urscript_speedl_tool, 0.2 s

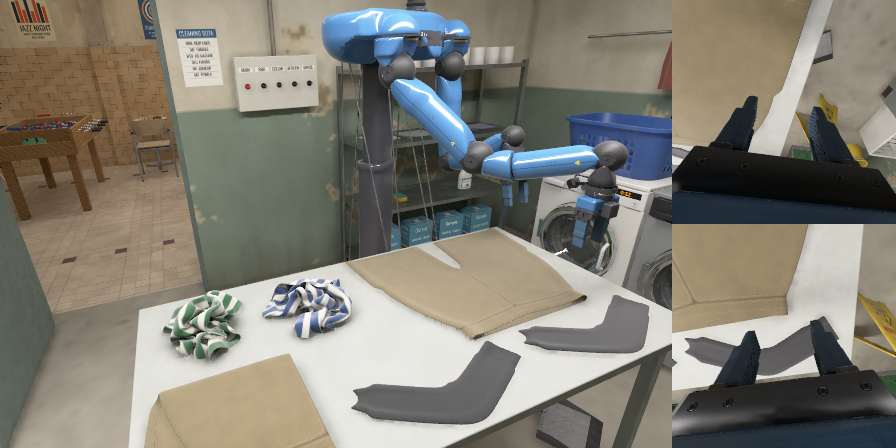R 654 464 936, 0 100 0, 92 0 39, 60. L 619 484 1298, 10 97 -22, 92 0 39, 60. Base. Camera 1476, -1 39 92, 100 3 0

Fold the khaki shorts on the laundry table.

speedl(in_tool([0.000, 0.001, 0.031, 0.00, 0.00, 0.00]), a=5) # right
rq_move(92) # right
speedl(in_tool([0.007, -0.001, 0.030, 0.00, 0.00, 0.00]), a=5) # left
rq_move(92) # left
set_base([0.000, 0.000, 0.00])
